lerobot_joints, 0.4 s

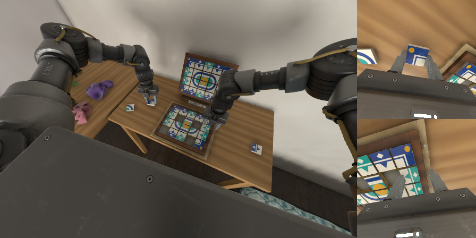R joints 97 1 -122 96 -58 4 10, 479 -40 840, 0 0 -100, -11 -99 0, 58. L joints 93 41 -117 90 -64 2 -32, 541 354 828, 0 0 -100, 16 -99 0, 47. Torso joints 722. Base. Camera 116 24 1411, 51 17 -84, 33 -95 0
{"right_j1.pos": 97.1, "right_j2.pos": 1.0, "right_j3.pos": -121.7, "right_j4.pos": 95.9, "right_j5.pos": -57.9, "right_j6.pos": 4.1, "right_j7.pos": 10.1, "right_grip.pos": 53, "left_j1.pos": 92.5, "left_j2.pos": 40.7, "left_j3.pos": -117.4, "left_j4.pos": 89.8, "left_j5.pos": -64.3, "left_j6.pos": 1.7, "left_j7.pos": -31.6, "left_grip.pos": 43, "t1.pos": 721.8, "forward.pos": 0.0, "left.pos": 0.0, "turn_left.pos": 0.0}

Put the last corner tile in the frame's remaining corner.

{"right_j1.pos": 98.8, "right_j2.pos": 7.7, "right_j3.pos": -125.2, "right_j4.pos": 90.0, "right_j5.pos": -56.0, "right_j6.pos": 8.7, "right_j7.pos": 0.1, "right_grip.pos": 53, "left_j1.pos": 91.3, "left_j2.pos": 39.3, "left_j3.pos": -111.0, "left_j4.pos": 113.5, "left_j5.pos": -71.1, "left_j6.pos": -7.0, "left_j7.pos": 32.7, "left_grip.pos": 37, "t1.pos": 720.9, "forward.pos": 0.0, "left.pos": 0.0, "turn_left.pos": 0.0}
